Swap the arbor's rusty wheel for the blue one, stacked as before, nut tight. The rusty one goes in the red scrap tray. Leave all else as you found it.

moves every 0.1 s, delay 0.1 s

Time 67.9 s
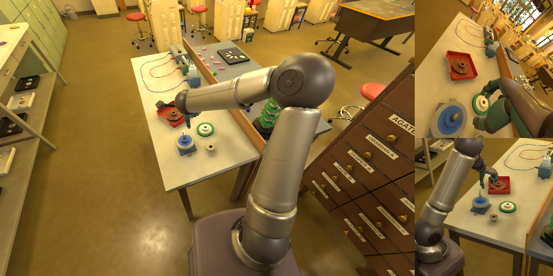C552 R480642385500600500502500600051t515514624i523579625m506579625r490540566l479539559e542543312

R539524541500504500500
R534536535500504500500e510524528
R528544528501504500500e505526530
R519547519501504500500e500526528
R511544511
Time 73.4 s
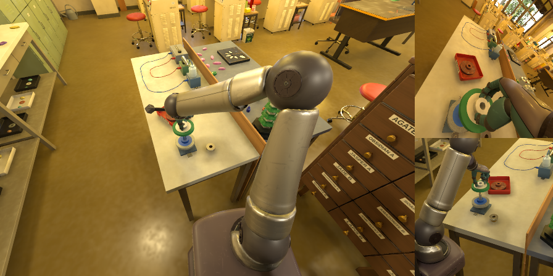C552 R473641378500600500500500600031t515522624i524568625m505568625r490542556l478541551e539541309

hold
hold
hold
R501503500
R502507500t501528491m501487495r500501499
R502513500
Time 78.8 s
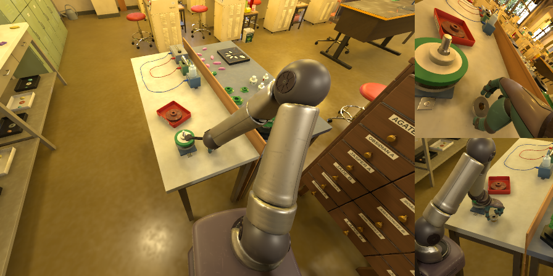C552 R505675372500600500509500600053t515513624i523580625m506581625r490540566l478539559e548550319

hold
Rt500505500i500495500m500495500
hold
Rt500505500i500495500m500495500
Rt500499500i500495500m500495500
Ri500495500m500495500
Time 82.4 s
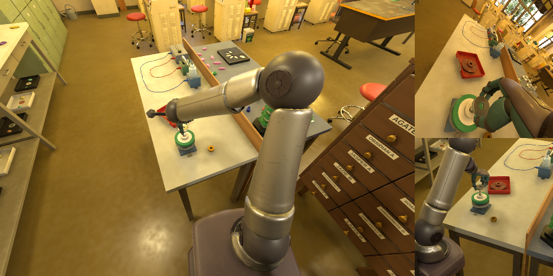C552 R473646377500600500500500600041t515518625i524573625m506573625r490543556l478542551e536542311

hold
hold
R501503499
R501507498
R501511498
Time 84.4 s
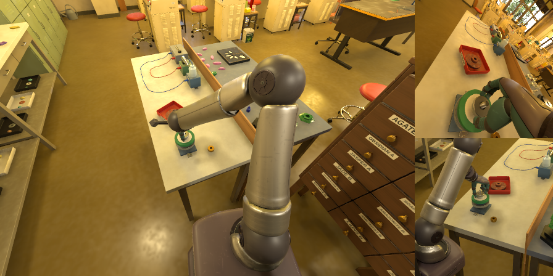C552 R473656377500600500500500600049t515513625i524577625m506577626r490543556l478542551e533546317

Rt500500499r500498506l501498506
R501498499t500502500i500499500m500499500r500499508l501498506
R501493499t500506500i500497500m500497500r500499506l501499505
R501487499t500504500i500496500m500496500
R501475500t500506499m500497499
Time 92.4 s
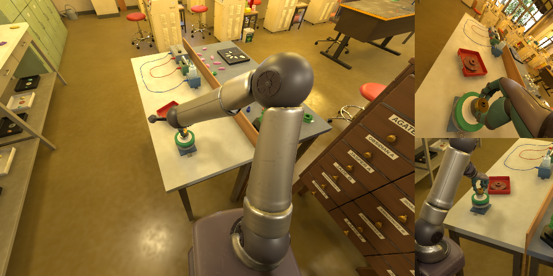C552 R472651377500600501500499600029t515525624i524568626m507569626r490543556l478542551e534543312

R502500505t500492500i500510500m500510500r500499502l500499501
R501499507t500492500m500507500r500500504l501497503
R494499512t500494500i499505500r500499504l500499504
R486499517r500497504l501499503e496513517
R486499524r500497504l500501504
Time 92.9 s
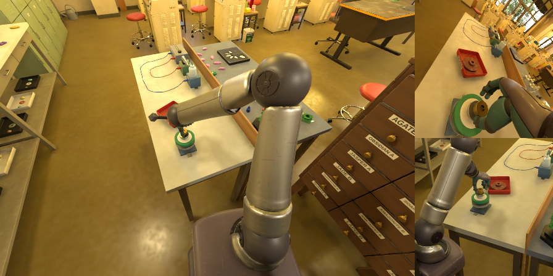C552 R472651380500600500500500600049t514514625i524577626m507578626r490543559l478540554e533544314

R493499528t502505500r500499504l501499504
R507499526t501510500r500501503l501499504
R519500518t498513499r500500502
R527499503t495512499r500500502
R528500488t492507499
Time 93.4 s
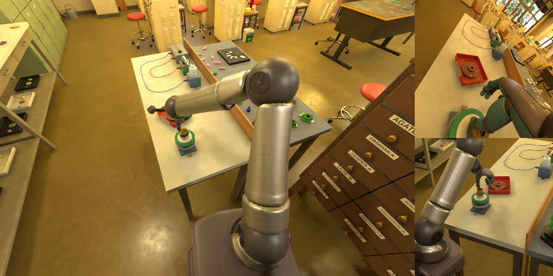C552 R470651389499600500500500600048t522514624i523577626m507578626r490540565l479539559e534549320

R521501475t490500500
R510501468t492493501
R495501471t495488501e498493491
R483501480t499486502
R477501496t503489501
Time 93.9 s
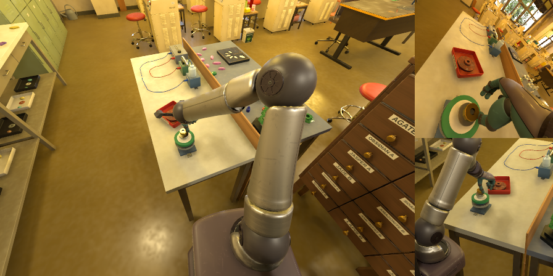C552 R477651382500600500500500600039t509523623i523577626m507578626r490540566l479539560e536544313

R476500510t505494501
R484500522t506499501
R493499528500500500500t507505501
R507499526t506511500
R519499518t501514500
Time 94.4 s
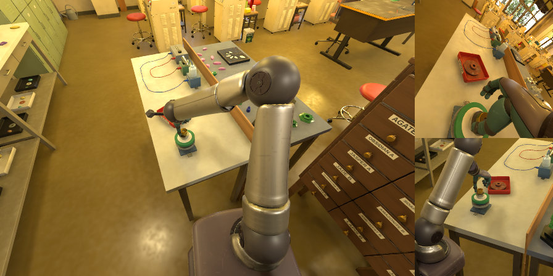C552 R468652384500600500500500600059t514503624i523577626m507578626r490540566l479539560e532548319

R527499503t497513499
R528500488t492509499
R522501475t490502500e510488484
R511502469t489493501
R496502471t492486502
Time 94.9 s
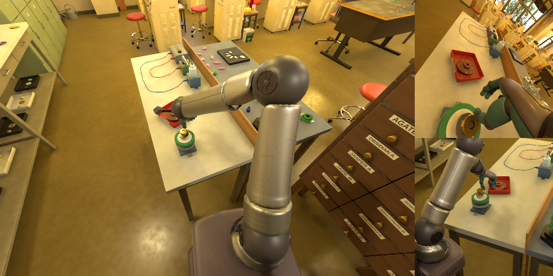C552 R476651387500600500501500600031t518531622i523577626m507578626r490540566l479539560e536546316

R483501479t498483502
R476501495t502486502
R476500510t506491501
R484500522t506497501
R494499528t506503500
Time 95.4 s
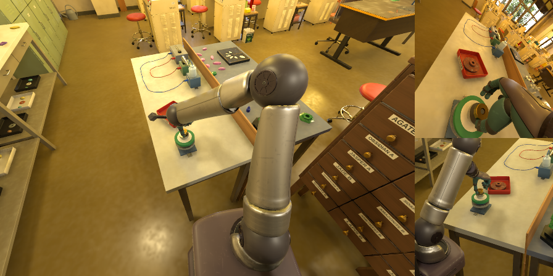C552 R470652381500600500500500600054t510508624i523577626m507578626r490540566l479539560e533546316

R507499525t505510500
R519499518t501514500
R527499503t496514500e515496495
R529500489t492510500
R522501476t489503500
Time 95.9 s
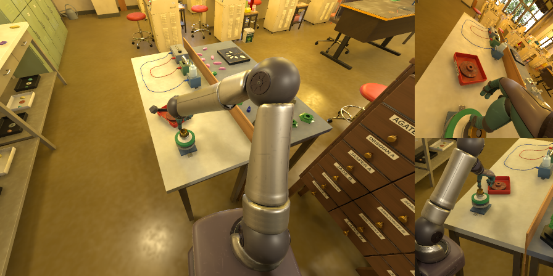C552 R471652390499600500500500600048t524514624i523577626m507578626r490540566l479539560e534549320

R511502468t488493500
R496502466t491487501
R485501470t497484502
R485500481t501487501
Rt504493501
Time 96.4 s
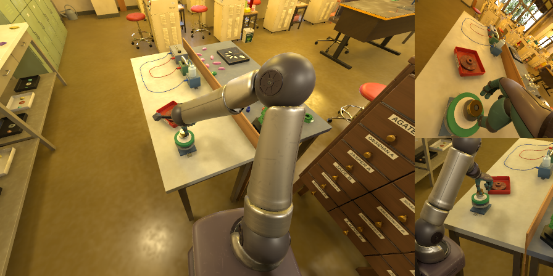C552 R475652379500600500500500600043t509519624i523577626m507578626r490540566l479539560e535544313

Rt505499500
Rt504503500
hold
hold
R501499503
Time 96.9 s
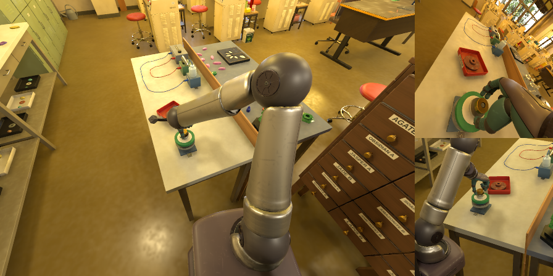C552 R473652377500600500500500600047t514516624i523577626m507578626r490540566l479539560e534544313

R500499507
R493499514
R486500519
R487499526t501502500e496516521
R495499530t502507500
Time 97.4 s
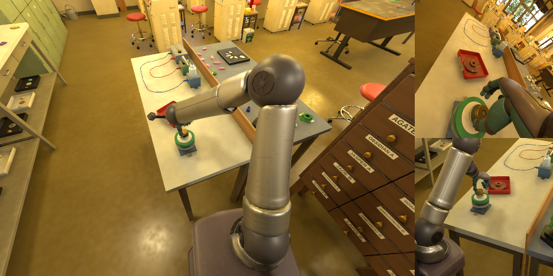C552 R470652382500600500500500600054t514508624i523577626m507578626r490540566l479539560e533546316

R510499526t500511500
R522500516t497512500
R528500499t494509500
R527500483t492504500
R517501472t491497500
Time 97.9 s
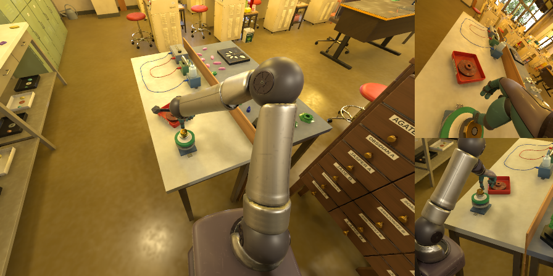C552 R473652390500600500500500600039t521523624i523577626m507578626r490540566l479539560e535549319

R504501468t493491500
R489501474t497487501
R479501486t501487501e491503504
R475500504t505490501
R477500518t508495501
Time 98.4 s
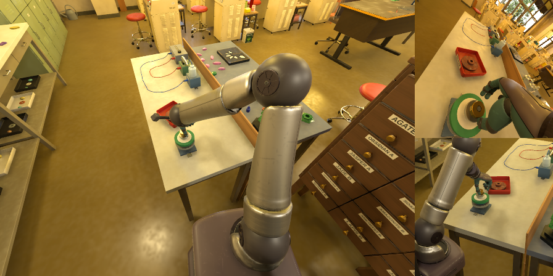C552 R473652380500600500500500600048t507514624i523577626m507578626r490540566l479539560e534545315

R488500527t509501501
R501500528t508509501
R516500520t504514500
R526499508t499515500
R528499491t493512499
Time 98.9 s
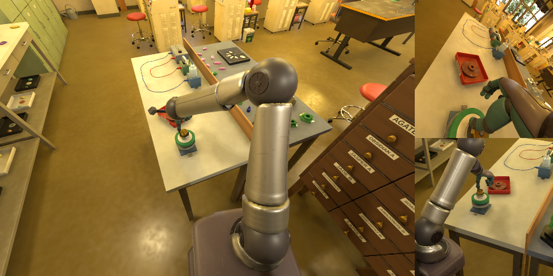C552 R471652389500600500500500600050t525513625i523577626m507578626r490540566l479539560e533550321

R526500479e513488484
R523501481t489496500
R520502487t489488502
R510502485t492484502
R498500479t498492501
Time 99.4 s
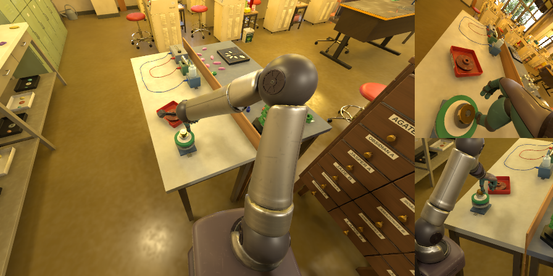C552 R480652385500600500500500600041t513522624i523577626m507578626r490540566l479539560e538545315

R483499476t502496501
R476499480t504499501
R480499489t503500500
R490500495
hold
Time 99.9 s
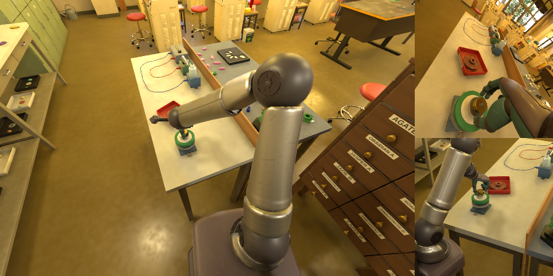C552 R473652377500600500500500600046t515516625i523577626m507578626r490540566l479539560e534544313

hold
hold
Rt500505500i500495500m500495500
hold
Rt500505500i500495500m500494500
Rt500504500i500494500m500494500
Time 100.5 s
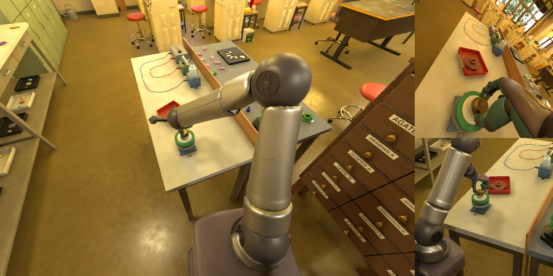C552 R473653377500600500500500600038t515520624i523573626m507573626r490540566l479539560e534544314

Rt500504500i500494500m500494500
Rt500504500i500494500m500494500
Rt499500500i500499500m500499500
Rt501512497i499494498m499494497r500500499l500501499
Rt502525493i499488496m499488495r500500497l500500497
Rt503534488i498483495m499484493l501500497
Rt503532488i498484495r500500497l501500497
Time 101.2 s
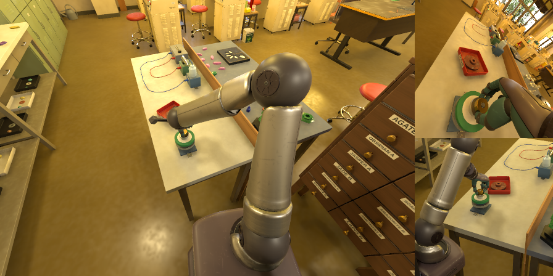C552 R473653377500600500500500600028t515524624i524567625m506567625r490540565l479539558e534544314

Rt503533487i498483494m499483493r500500497l501501497
Rt503532488i498482494
Rm500483493r500500497l500500498
Rl500500498
Rr500501497l500500498
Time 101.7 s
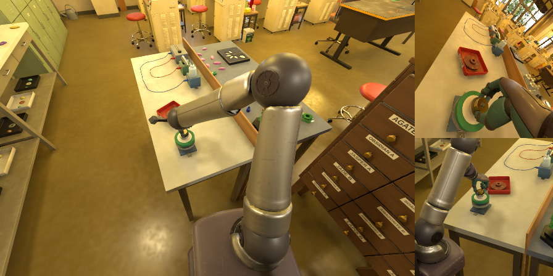C552 R473653377500600500500500600026t516525624i525566625m505566625r490540560l479540554e534544314

R500499499500504500500
R500499499500513500500t501533487r500501498l500501498
R500499499500520500500
R500499499500525500500e485506508
R501499499500526500500t505532487r499501499l500501499
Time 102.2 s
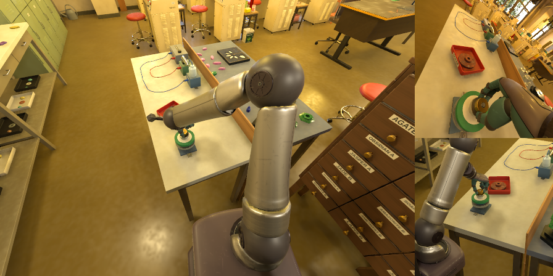C552 R473653377500600500516500599026t513525624i525566625m506567625r490541557l478541551e531545314

R502499499500526500500
R502499499500526500500t510532488r500502499l500501500
R502498499500526500500
R502498499500527500500t512532488
R502499499500527499500
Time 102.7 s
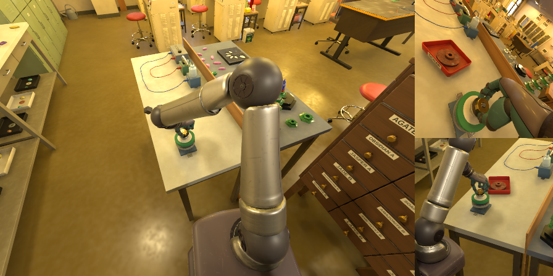C552 R473653377500600500552500585025t509526623i526564625m507567625r490543556l478542551e524548317

R502499499500524499500t514532488m499482493e487512510
R502499499500518500500
R502498498500513500500t515533487i495484494
R502498498500510500500
R502499498500510500500t517533487
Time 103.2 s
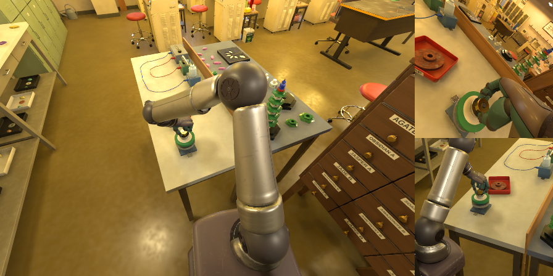C552 R473652377500600501574499567025t509526623i526564625m507568626r490543556l478542551e519551320

R501499499500500500500
hold
Rt518533487m498481492
hold
hold
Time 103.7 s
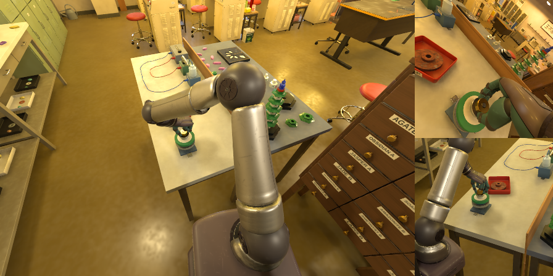C552 R472652377500600501574499567026t512525624i525565625m507568626r490543556l478542551e518552321

Rt516531489i496485495m498483493
Rt508514497i498493498m499492497
Rt500499500i500501500m501500500
Rt500497500i500502500m501503500
Rt500496500i500504500m501504500
Rt502491500i499510500m500510500r500499502l500499501
Rt503493500i499511500m499507500r500498506l501498505
Rt503497500i499506500m499503499r500499504l500499504
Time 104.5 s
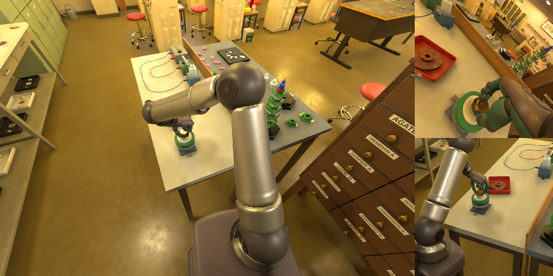C552 R473652377500600501575499566037t511520624i525570625m508573626r490543556l478542551e518552321

Rt502499500i499502500m499500499r500497504l501498504
R501495499t501495501i499505500m500505500r500498504l501498503
R501490499t501495500m500506500l501499503
R501480498
R501470497r500500502l500500501
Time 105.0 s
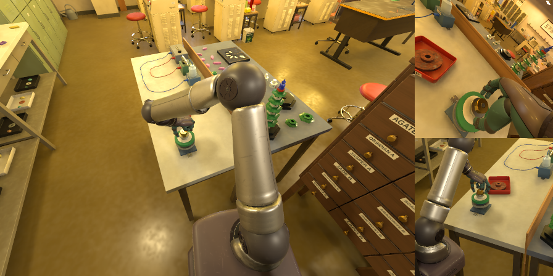C552 R473651377500600501575499567054t515512625i524581625m507581625r490539564l479538557e518551320

R497458494r500501501l500500501
R492450489r500501501l500500501e507485482
R487451485
R485457483
R486468485
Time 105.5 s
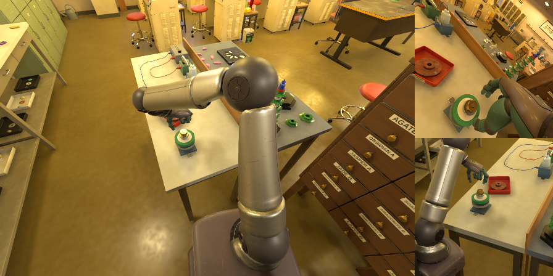C552 R470634374500600501575499566056t515511624i524582625m507582625r490540565l479539559e521545313

R489477489
R494487493
hold
hold
hold
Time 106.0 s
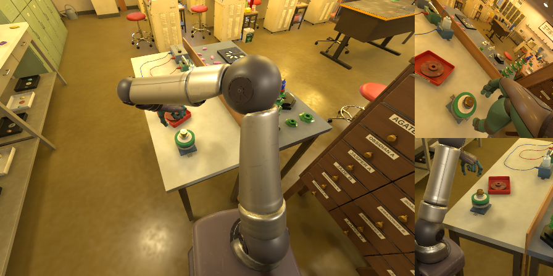C552 R465625370500600501575499567056t515511624i524582625m507582625r490540566l479539559e520543310

hold
hold
hold
hold
hold
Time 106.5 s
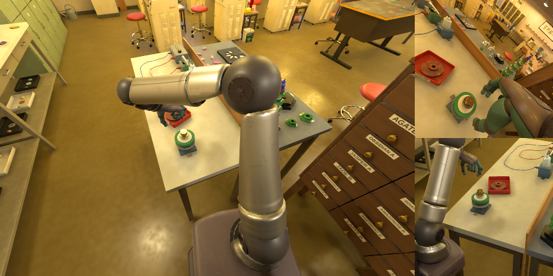C552 R465625370500600501575499567056t515511624i524582625m507582625r490540566l479539559e520543310

hold
hold
hold
hold
hold
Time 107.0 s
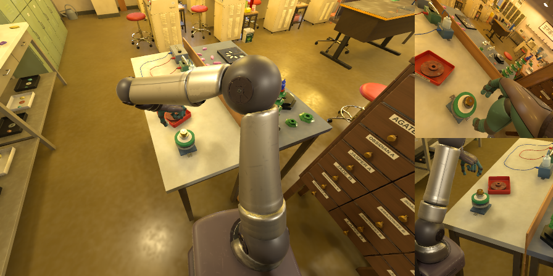C552 R465625370500600501575499567056t515511624i524582625m507582625r490540566l479539559e520543310

done
